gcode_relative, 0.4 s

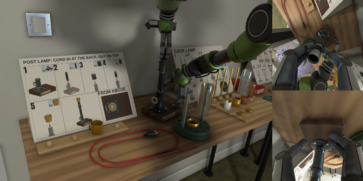R 612 -243 62, 11 41 -91, -94 -25 -23, 60, tips 0 -39 145, 12 38 146, -12 38 147. L 595 -180 279, -18 10 -98, 86 -46 -21, 18, tips 0 18 145, 12 -17 146, -12 -18 146. Base. Camera -97 336 451, 81 -46 -36, -48 -88 5

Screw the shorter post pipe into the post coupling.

T1 G91 G1 X0.0 Y0.0 Z0.0 A0.0 B0.0 C0.0 S70.2
T2 G91 G1 X-0.7 Y0.9 Z0.6 A0.0 B0.0 C8.9 S20.1
T2 M100 (thumb) 0.0 8.6 2.7
T2 M100 (index) 0.0 -8.1 1.9
T2 M100 (middle) 0.0 -7.7 2.1
